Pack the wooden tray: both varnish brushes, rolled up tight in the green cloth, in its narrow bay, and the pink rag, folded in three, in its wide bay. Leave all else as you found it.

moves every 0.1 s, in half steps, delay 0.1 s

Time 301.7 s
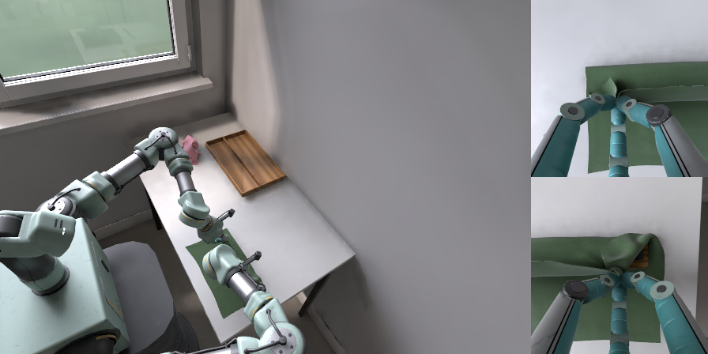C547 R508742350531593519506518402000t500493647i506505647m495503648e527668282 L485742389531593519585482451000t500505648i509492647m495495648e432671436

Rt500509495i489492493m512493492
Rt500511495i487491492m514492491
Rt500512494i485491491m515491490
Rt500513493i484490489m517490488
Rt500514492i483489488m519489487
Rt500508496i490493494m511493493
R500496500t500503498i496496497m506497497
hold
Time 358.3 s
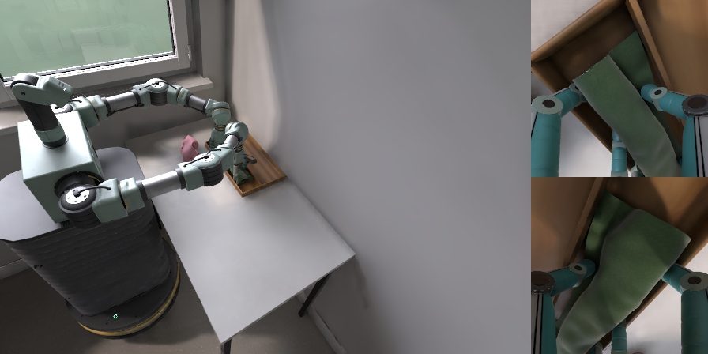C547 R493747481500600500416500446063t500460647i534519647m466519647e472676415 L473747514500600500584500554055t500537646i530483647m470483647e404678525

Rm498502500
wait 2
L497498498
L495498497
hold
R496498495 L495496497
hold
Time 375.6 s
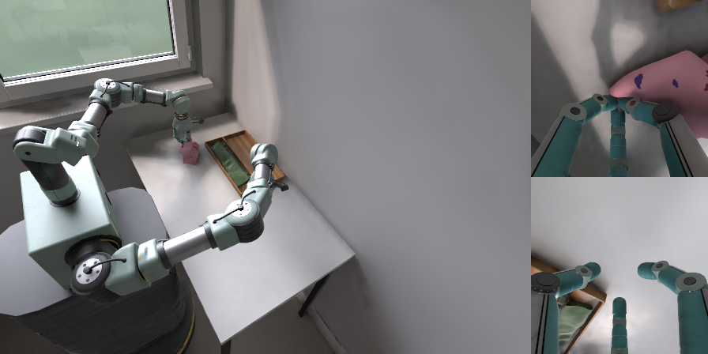C547 R522723427506600503417507445049t500467647i528516646m472516646e504659355 L426747529500600500572500431002t500508647i508494647m493494647e362671504

L507414485501488498500
L515410476500478496500
L524406465500462493500
L532404456501448491500
L537404450501440491500e513460494
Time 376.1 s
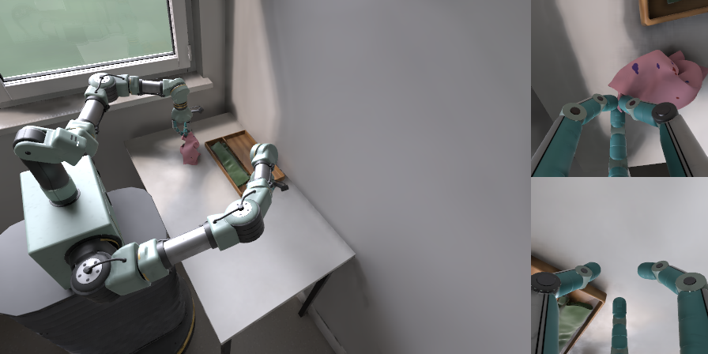C547 R522723427506600504417507445049t500467647i528516646m472516646e504659355 L428730526502600501580498440002t500508647i508494647m493493647e360665503

L539404447501438491500
L539404444501438491500
L539406444502438489500
L541408441500440488500
Rt500496500i504502501m496502501 L541412441500442488500
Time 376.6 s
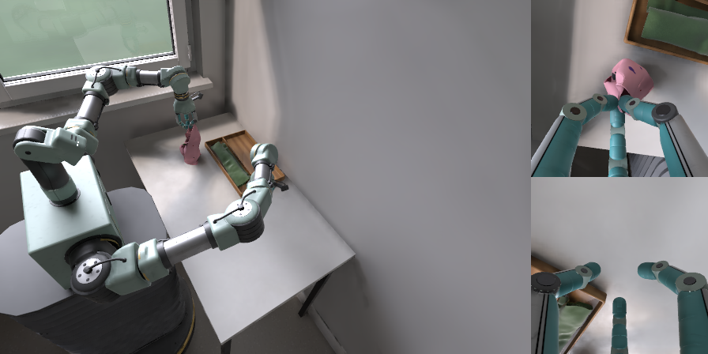C547 R522723427506600503417507445049t500467647i528516646m472516646e504659355 L437710515509600504598492481002t500507646i508494647m493493646e362656502

R491494495508496498500 L541418441499448490500
R486490492518490497500i503502500 L539426440498454492500
R478484489528484496500 L539432440496462491500
R475482487534482497500 L539438440496466491500
R471478487537480497500 L539440440497468489500
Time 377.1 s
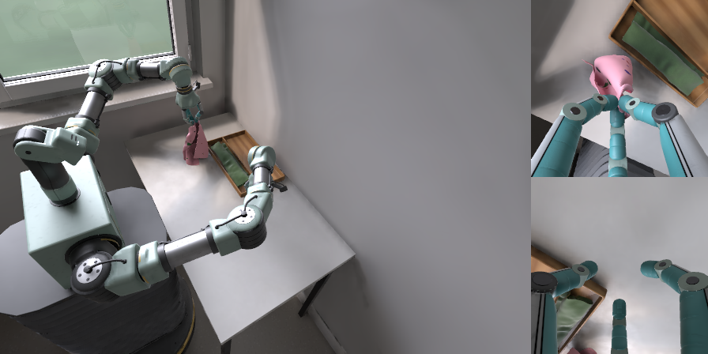C547 R520722426507599512419513442057t500463647i532518647m468518647e506660349 L446693503514599508597485518002t500507646i508494647m493493646e368649500

R470478488540480496500 L540442438497470489500
R470478488540478496500 L539444437496470491500
R471480490540478496500 L539444437496470491500
R472480488540478496500 L539444437498470492500
R472480488540480496500 L540442438499472490500
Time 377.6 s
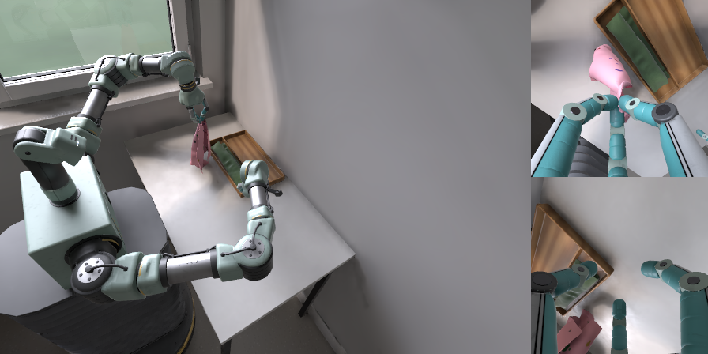C547 R514718425506591540430532437058t500463647i532518646m468518647e511665331 L455681490519598509589479541002t500507646i508494647m494493646e376643497

R470480488540480496500 L540442438497472489500
R470480488540478496500 L540442438497470489500
R471482490540478496500 L539444437496470491500
R471482490540478496500 L539444437496470491500
R471482490540478496500 L539444437497472489500
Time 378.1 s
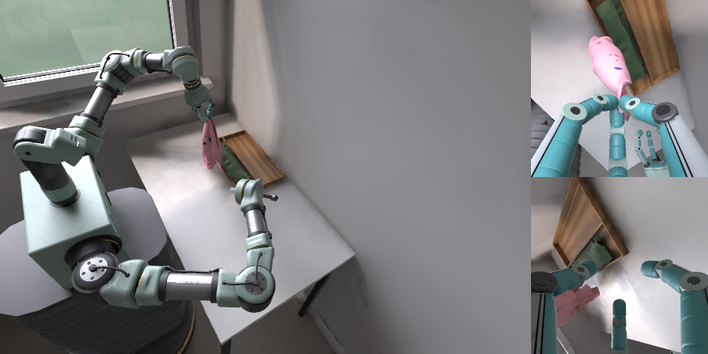C547 R508714424501578563440551438058t500463647i532518646m468518647e513675315 L463671478524596512577474558002t500507646i508494647m494493646e386635491

R470482491540478496500 L539444440497470489500
R470482491540478496500 L537444439499470490500
R472482492540480496500 L536444440498470492500
R475482492535482496500 L533450445498476492500
R479486492530486497500 L527460456498480492500
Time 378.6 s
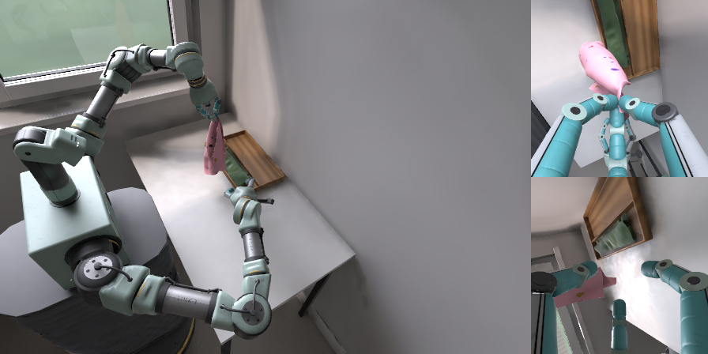C547 R502710423490554584452571449058t500463647i532518646m468518647e511687304 L473658464528595516559470575002t500507646i508494647m494493646e397627482

R486490496518490497500 L517474473499488495500
hold
hold
hold
hold
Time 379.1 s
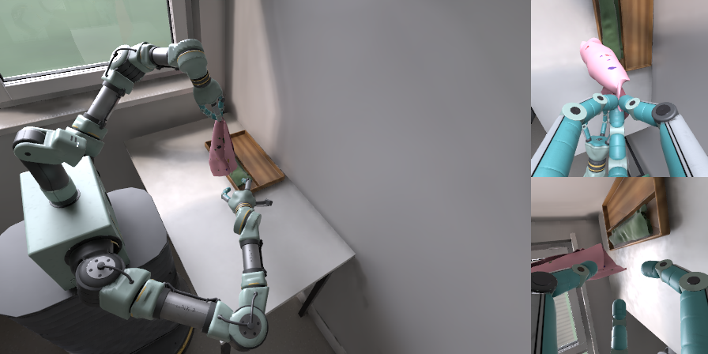C547 R499708422485542589457579456058t500463647i532518646m468518647e509691300 L477653458529594518551469580002t500507646i508494647m494493646e401623477

hold
hold
R495498501
hold
hold
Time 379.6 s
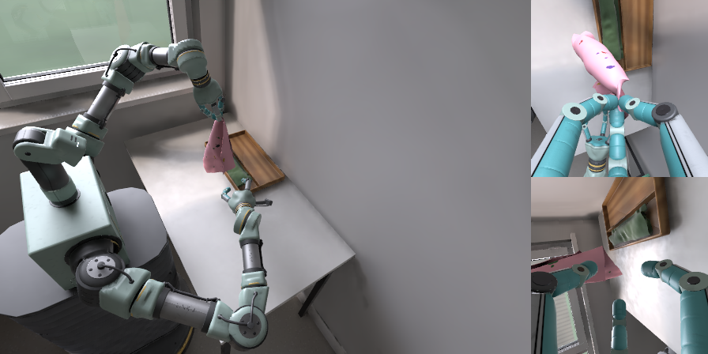C547 R499708422485542589457579456058t500463647i532518646m468518647e509691300 L477653458529594518551469580002t500507646i508494647m494493646e401623477

hold
hold
hold
hold
hold
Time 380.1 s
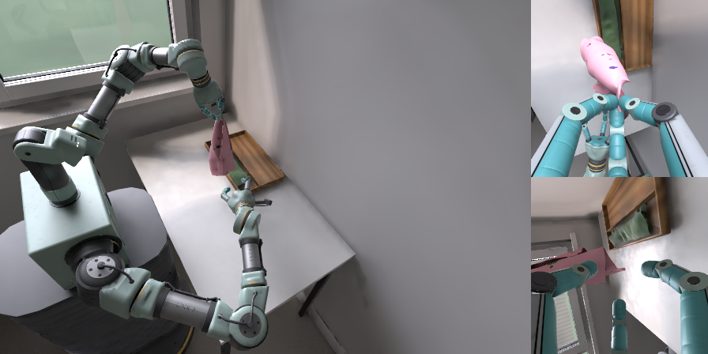C547 R499708422485542589457579456058t500463647i532518646m468518647e509692300 L477653458529594518551469580002t500507646i508494647m494493646e401623477

hold
hold
hold
hold
hold
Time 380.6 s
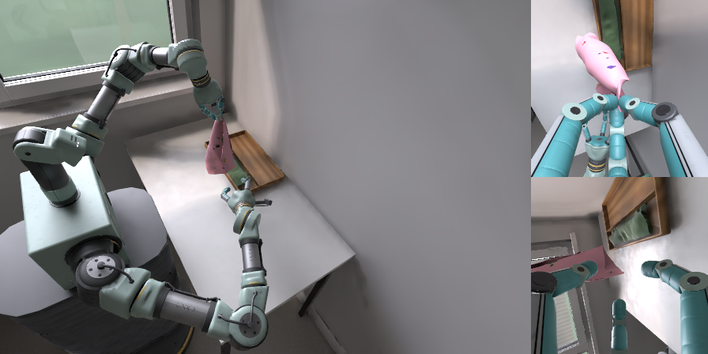C547 R499708422485542589457579456058t500463647i532518646m468518647e509692300 L477653458529594518551469580002t500507646i508494647m494493646e401623477

hold
hold
hold
hold
hold
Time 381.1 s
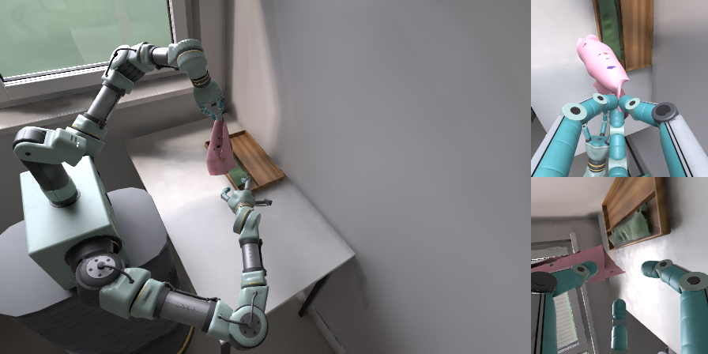C547 R499708422485542589457579456058t500463647i532518646m468518647e509692300 L477653458529594518551469580002t500507646i508494647m494493646e401623477

hold
hold
hold
hold
hold
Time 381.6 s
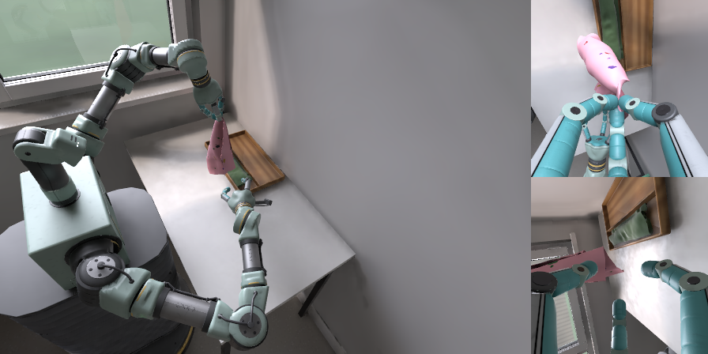C547 R499708422485542589457579456058t500463647i532518646m468518647e509692300 L477653458529594518551469580002t500507646i508494647m494493646e401623477

hold
hold
hold
hold
hold
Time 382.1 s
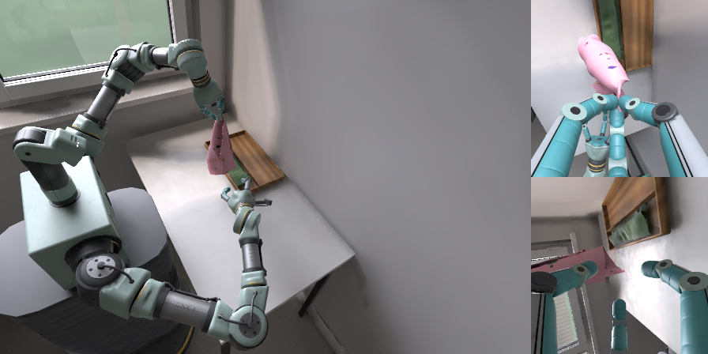C547 R499708422485542589457579456058t500463647i532518646m468518647e509692300 L477653458529594518551469580002t500507646i508494647m494493646e401623477

hold
hold
hold
hold
hold
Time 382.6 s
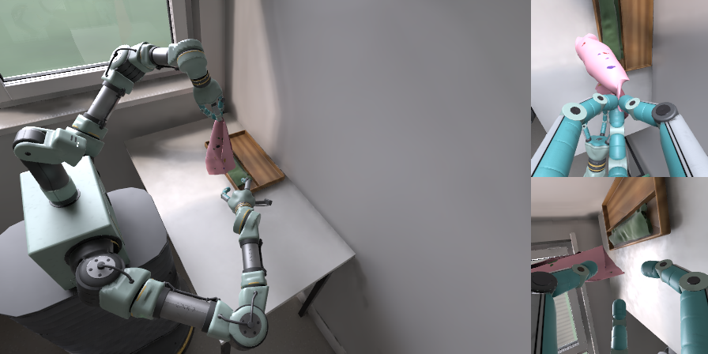C547 R499708422485542589457579456058t500463647i532518646m468518647e509692300 L477653458529594518551469580002t500507646i508494647m494493646e401623477

hold
hold
hold
hold
hold
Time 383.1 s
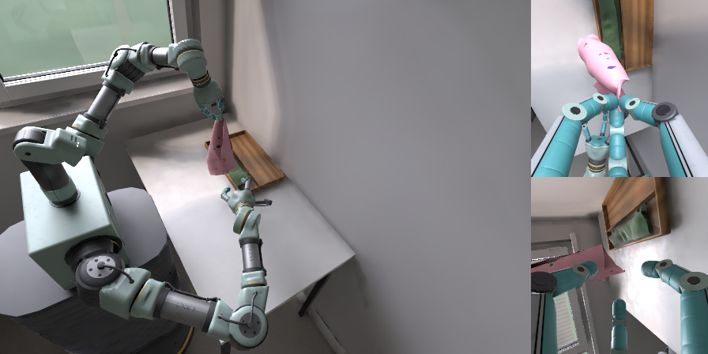C547 R499708422485542589457579456058t500463647i532518646m468518647e509692300 L477653458529594518551469580002t500507646i508494647m494493646e401623477

hold
hold
hold
hold
hold
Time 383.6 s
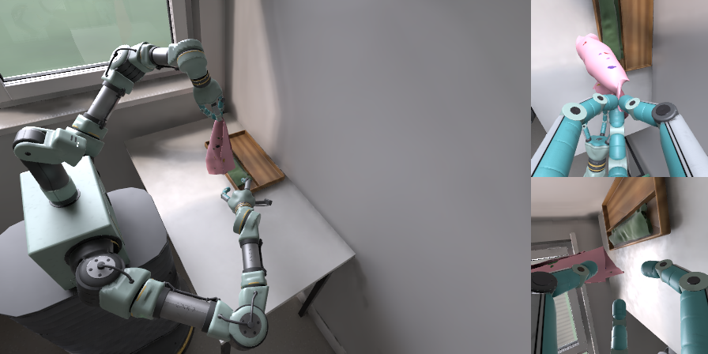C547 R499708422485542589457579456058t500463647i532518646m468518647e509692300 L477653458529594518551469580002t500507646i508494647m494493646e401623477

hold
hold
hold
hold
hold
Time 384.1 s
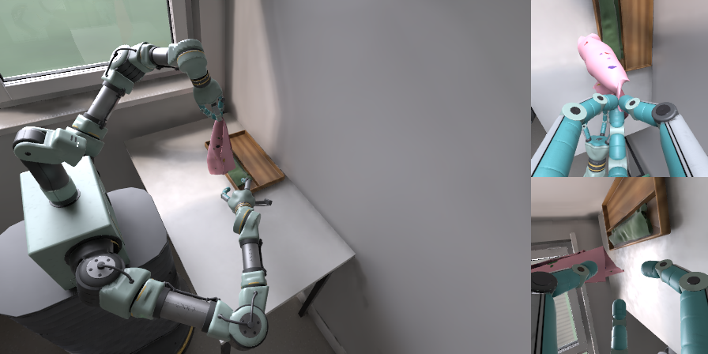C547 R499708422485542589457579456058t500463647i532518646m468518647e509692300 L477653458529594518551469580002t500507646i508494647m494493646e401623477

hold
L497496501497490498500
L497496501493480496500
L496498500490470494500
L497498498490464494500
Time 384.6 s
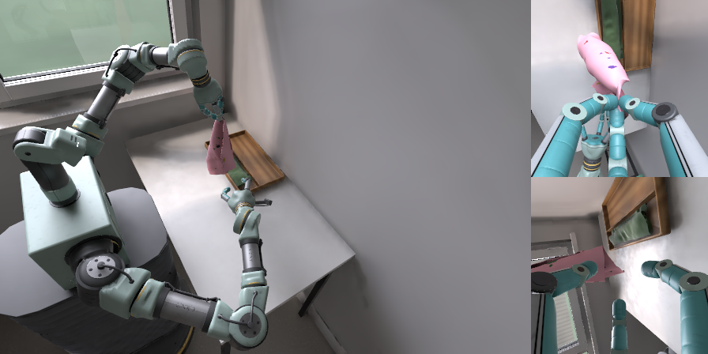C547 R499708422485542589457579456058t500463647i532518646m468518647e509692300 L477652458529594518545470584002t500507646i508495647m494493646e401623477

L497498498488460493500
L498496499488458493500
L497498501487458490500
L497498501488460493500
L496498500486460492500
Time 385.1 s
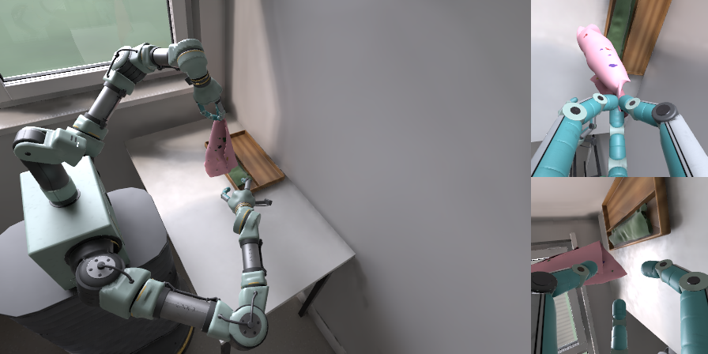C547 R499708422485542589457579456058t500463647i532518646m468518647e509692300 L477653458529594518516476596002t500507646i508495647m494493646e402624478

L498498499488460493500
L498498499487458490500
L498498499488460493500
L496498500486460492500
L496498500488460493500
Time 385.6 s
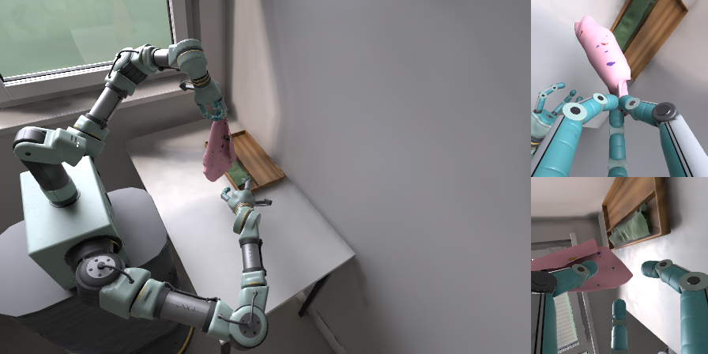C547 R499708422485542589457579456058t500463647i532518646m468518647e509692300 L477653458529594518485486598002t500507646i508495647m494493646e403626478

L497498501488464493500
L498496499491470495500
L498498499493480496500
hold
hold
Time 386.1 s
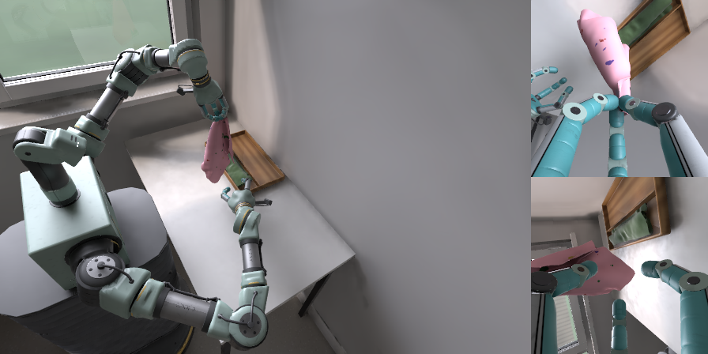C547 R499708422485542589457579456058t500463647i532518646m468518647e509692300 L477653458529594518463494593002t500507646i508495647m494492646e403626478

hold
hold
hold
L496496500
hold
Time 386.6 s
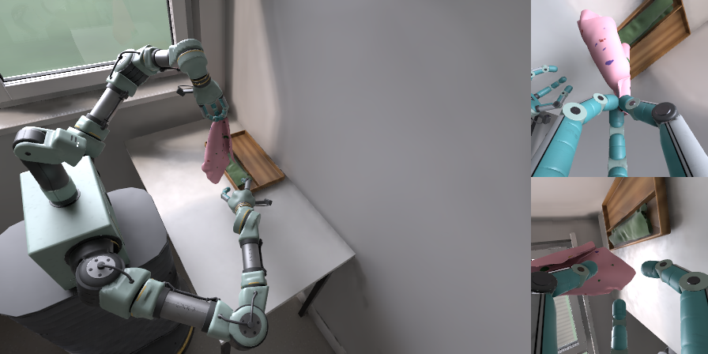C547 R499708422485542589457579456058t500463647i532518646m468518647e509692300 L477653458529594518462494592002t500507646i508495647m494492646e404627479

hold
L496498500
hold
hold
hold
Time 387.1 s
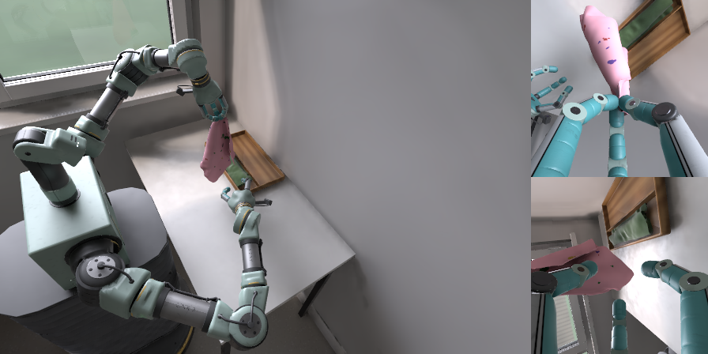C547 R499708422485542589457579456058t500463647i532518646m468518647e509692300 L476653458529594518462494592002t500507646i508495647m494492646e403627479

hold
hold
hold
hold
hold
hold
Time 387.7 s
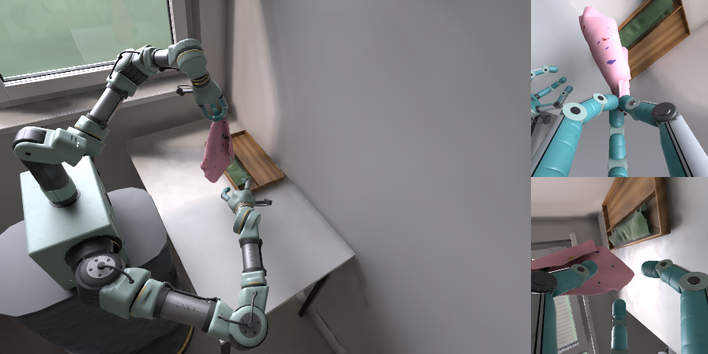C547 R499708422485542589457579456058t500463647i532518646m468518647e509692300 L476653458529594518462494592002t500507646i508495647m494492646e403627479

hold
hold
hold
hold
hold
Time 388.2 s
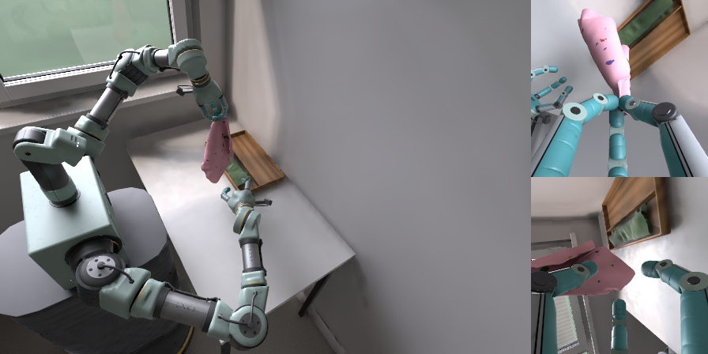C547 R499708422485542589457579456058t500463647i532518646m468518647e509692300 L476653458529594518462494592002t500507646i508495647m494492646e403627479

hold
hold
hold
hold
hold
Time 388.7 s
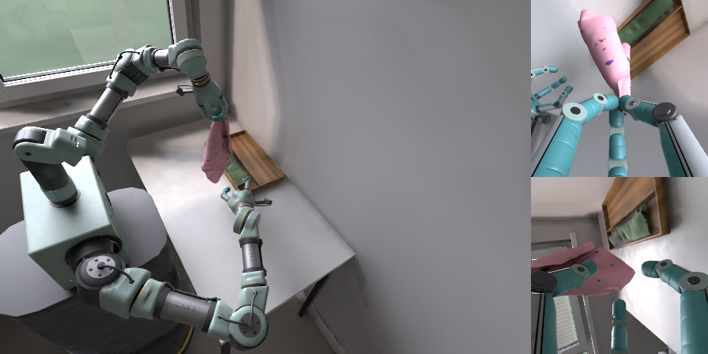C547 R499708422485542589457579456058t500463647i532518646m468518647e509692300 L476653458529594518462494592002t500507646i508495647m494492646e403627479

R495494516500498500500t500503500i498499500m502499500
R494490534500496500500i497498500m505498499
R489484564500492500500t500507498i491495498m510494497
R487480586500490500500t500502500i498499500m503498499
R483476604500488500500t500499500i501500500m498501500
R483474612500488500500t500498501i503502501
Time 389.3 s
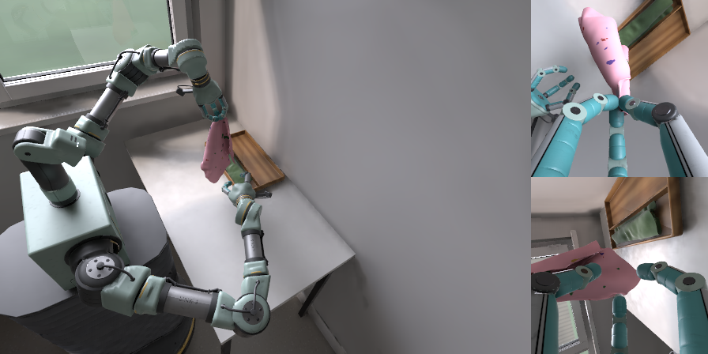C547 R498706431482542589459579454044t500468646i526515645m475514645e511691309 L476653458529594518462494592002t500507646i508495647m494492646e403627479

R483478609500490500500m497502501
R483482597500492500500
R483492578500494500500e492492582
R486502562
R486510550
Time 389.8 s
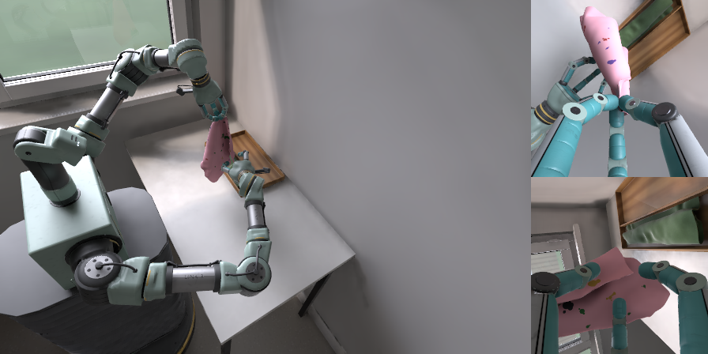C547 R494702453474543587462578450051t500466647i529517646m471517646e511689333 L476653458529594518462494592002t500507646i508495647m494492646e403627479

R486514543
R485516540
R488514535
R490510524
hold
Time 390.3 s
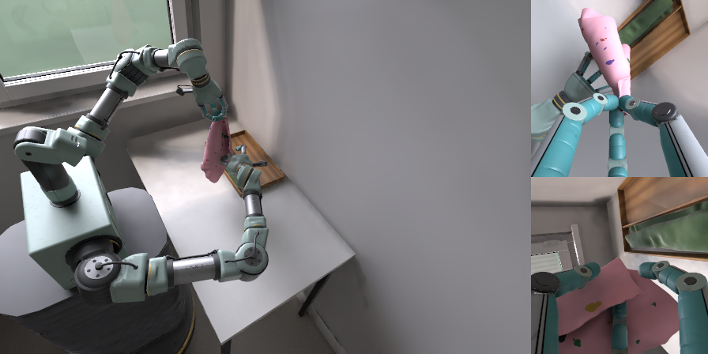C547 R492706464474542587462578450051t500466647i529517646m471517646e509690343 L476653458529594518462494592002t500507646i508495647m494492646e403627479

hold
hold
hold
hold
R499496497 L498498499
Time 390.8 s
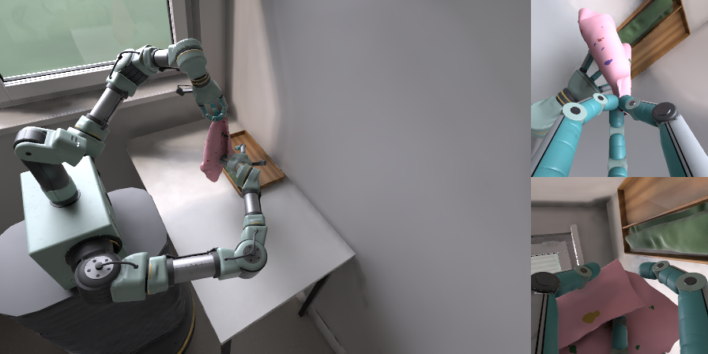C547 R491707465474542587462578450051t500466647i529517646m471517646e509691344 L476653458529594518462494592002t500507646i508495647m494492646e403627479

R500496496
hold
hold
hold
hold
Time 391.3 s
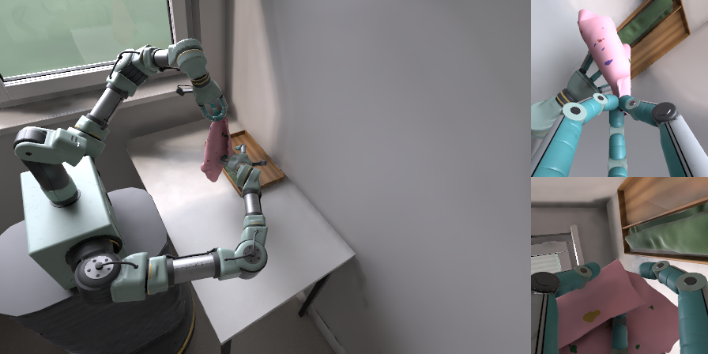C547 R492706465474542587462578451051t500466647i529517646m471517646e509691344 L476653458529594518462494592002t500507646i508495647m494492646e403627479

hold
hold
hold
hold
hold
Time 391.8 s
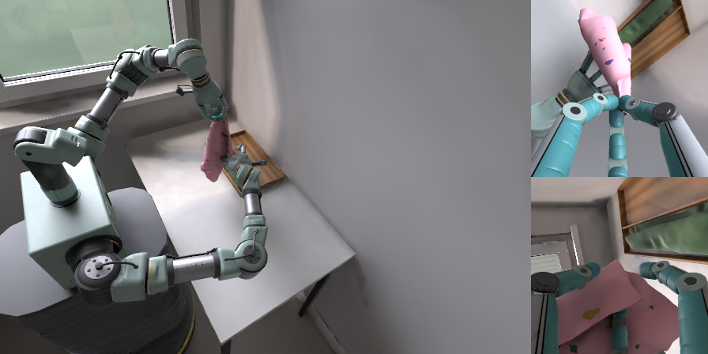C547 R492706465474542587462578451051t500466647i529517646m471517646e509691344 L476653458529594518462494592002t500507646i508495647m494492646e403627479

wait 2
R498496496t500505500i496498500m504498500
R499496495
R498496492t500505500i496498500m504498500
R498496492t500505500i496497500m504498500
R498496492t500505500i496497500m504498500
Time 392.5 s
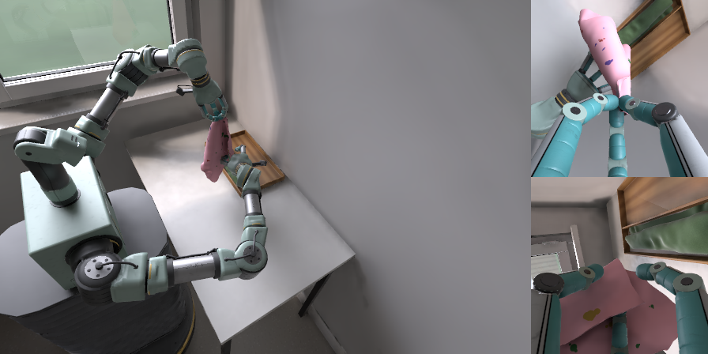C547 R492706464474542587462578451043t500471647i526515646m474515646e509690343 L476653458529594518462494592002t500507646i508495647m494492646e403627479

R498498492t500505500i496497500m504497500
R498498492t500505500i496498500m504497500
R498498492t500505500i496498500m504497500
R498496492t500505500i496498500m504498500
Rt500505500i496498500m504498500
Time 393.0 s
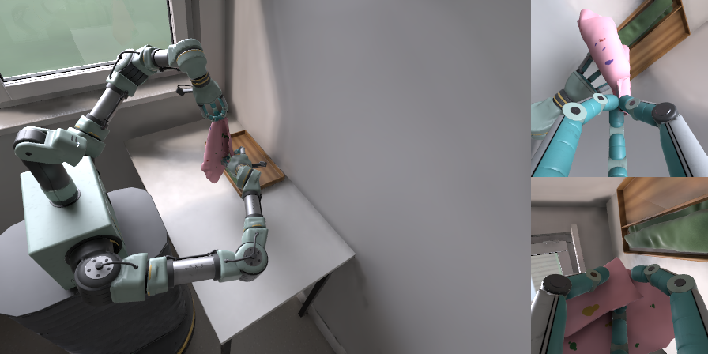C547 R492706463474542587462578451029t500479647i520512646m480512647e509691342 L476653458529594518462494592002t500507646i508495647m494492646e403627479

R498496492t500505500i496498500m504498500
Rt500505500i496498500m504498500
R498498492t500505500i496497500m504498500
R498498492t500505500i496497500m504497500
Rt500505500i496497500m504497500
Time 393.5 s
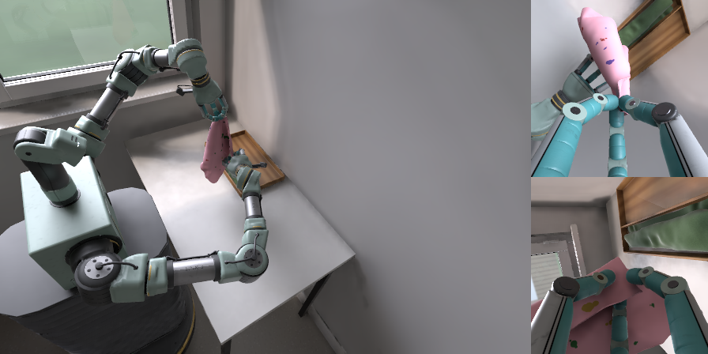C547 R492706462474542587462578451016t500486647i515509647m485509647e509690341 L476653458529594518462494592002t500507646i508495647m494492646e403627479

Rt500505500i495498500m505497500
Rt500505500i495498500m505498500
Rt500505500i495498500m505498500
Rt500505500i495497500m505497500
Rt500506499i495497499m506496499
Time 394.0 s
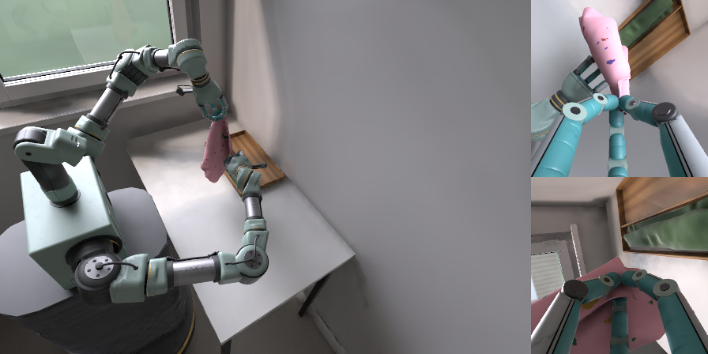C547 R492706461474542587462578451003t500493647i509505647m490506648e510691340 L476653458529594518462494592002t500507646i508495647m494492646e403627479

Rt500507498i494496499m505497498
R498496496t500505498i494496499m503498498
R501492487t500503498i493496499
R506488475t500507496i493496495m509494495
R508484467t500513493i487493490m515490491
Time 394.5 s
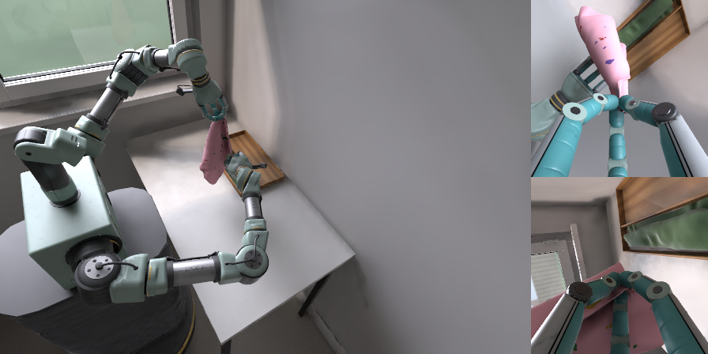C547 R492706461474542587462578450001t500494648i506503649m490507649e510691340 L476653458529594518462494592002t500507646i508495647m494492646e403627479

R507484465t500517491i482490486m521487487
R504488474t500517490i481489486m521486486
hold
hold
Rm520486487
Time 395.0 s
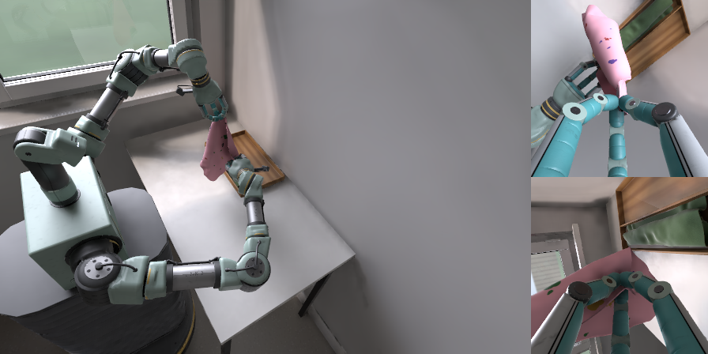C547 R494704455474542587462578451000t500495648i506504648m492507648e511690334 L476653458529594518462494592002t500507646i508495647m494492646e403627479

hold
hold
hold
hold
hold
